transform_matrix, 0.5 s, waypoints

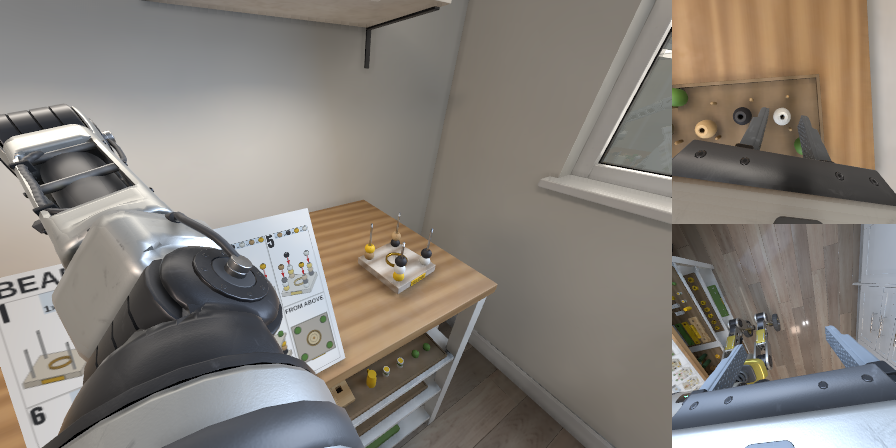R 305 -351 446, 0 0 -100, 0 -100 0, 110. L -214 751 65, -38 12 -91, 29 96 0, 42. Base. Head 62 30. Camera 83 80 466, 41 77 -50, 88 -47 0
right matrix: 1.000 -0.001 -0.001 0.305 -0.001 -1.000 -0.001 -0.351 -0.001 0.001 -1.000 0.446; gripper: 0.110
left matrix: -0.875 0.293 -0.385 -0.214 0.267 0.956 0.122 0.751 0.403 0.004 -0.915 0.065; gripper: 0.042
base: 0.000 0.000 0.000
head: 1.080 0.518

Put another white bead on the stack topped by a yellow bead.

right matrix: 1.000 -0.001 0.000 0.305 -0.001 -1.000 -0.001 -0.352 0.000 0.001 -1.000 0.446
left matrix: -0.874 0.297 -0.386 -0.214 0.270 0.955 0.124 0.751 0.405 0.004 -0.914 0.031
head: 1.078 0.519
